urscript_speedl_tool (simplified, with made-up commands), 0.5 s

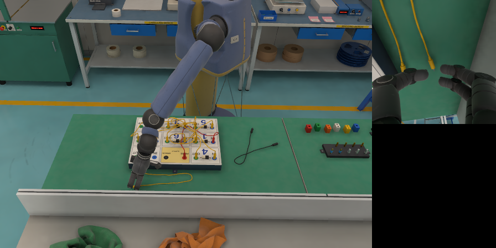R -212 1143 826, -27 96 -5, -15 -10 -98, 22, tips 0 -23 159, 15 22 160, -15 21 160. Base. Camera 1194, 1 68 73, 100 -2 0

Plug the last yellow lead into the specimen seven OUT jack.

speedl(in_tool([0.002, -0.004, 0.011, -0.01, 0.00, -0.01]), a=5)
rq_move(219)
set_thumb([0.000, 0.000, 0.000])
set_index([0.000, 0.000, 0.000])
set_middle([0.000, 0.000, 0.000])
set_base([0.000, 0.000, 0.000])
